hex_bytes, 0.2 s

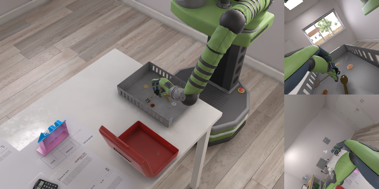R -93 764 1319, -1 7 -100, -100 -1 1, 118, tips 15 -28 141, 23 110 144, 6 110 144. L 71 1298 1232, -34 86 38, 56 51 -65, 25, tips 16 -21 147, 23 -60 144, 6 -62 144. Camera 1345, -1 73 68, 100 1 0

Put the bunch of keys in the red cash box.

8008008008008008000008008008008008008008008008008017686EC8D87F0809EA87FA7EC7FB800800800800800800
